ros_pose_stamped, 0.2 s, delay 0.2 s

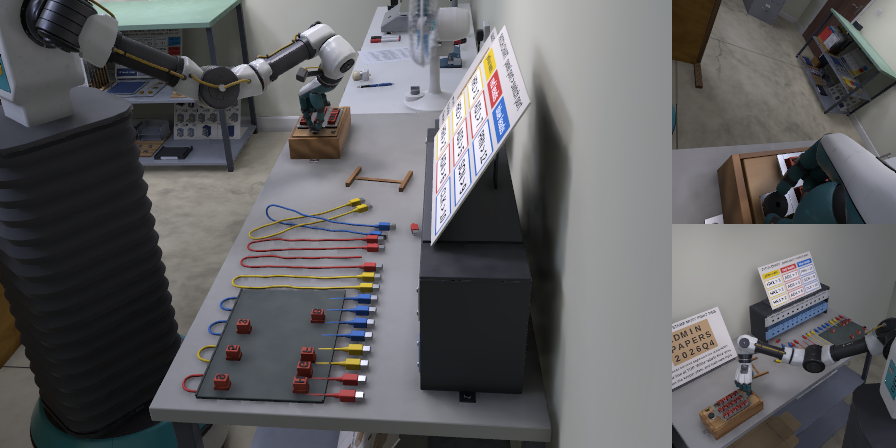R 561 -288 931, 0 0 -100, 9 100 0, 11, tips 15 28 124, 15 63 125, 7 44 64, -10 42 57, -22 41 52. Base. Camera -581 -1591 1570, 59 65 -48, 71 -70 -7
pose: {position: {x: 0.5614, y: -0.2878, z: 0.9306}, orientation: {x: 0.045, y: 0.999, z: 0.002, w: 0.002}}
gripper: {position: 0.0107}
thumb: {thumb_x: 0.0149, thumb_y: 0.0278, thumb_z: 0.1243}
index: {index_x: 0.0152, index_y: 0.0626, index_z: 0.1253}
middle: {middle_x: 0.0065, middle_y: 0.0444, middle_z: 0.0645}
ring: {ring_x: -0.0102, ring_y: 0.0423, ring_z: 0.0573}
little: {little_x: -0.0215, little_y: 0.0409, little_z: 0.0523}
base: {forward: 0.0000, left: 0.0000, turn_left: 0.000}

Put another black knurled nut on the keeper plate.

pose: {position: {x: 0.5614, y: -0.2880, z: 0.9307}, orientation: {x: 0.045, y: 0.999, z: 0.001, w: 0.002}}
gripper: {position: 0.0181}
thumb: {thumb_x: 0.0151, thumb_y: 0.0231, thumb_z: 0.1245}
index: {index_x: 0.0154, index_y: 0.0683, index_z: 0.1253}
middle: {middle_x: 0.0065, middle_y: 0.0444, middle_z: 0.0654}
ring: {ring_x: -0.0103, ring_y: 0.0425, ring_z: 0.0570}
little: {little_x: -0.0211, little_y: 0.0409, little_z: 0.0523}
base: {forward: -0.0001, left: -0.0001, turn_left: 0.000}
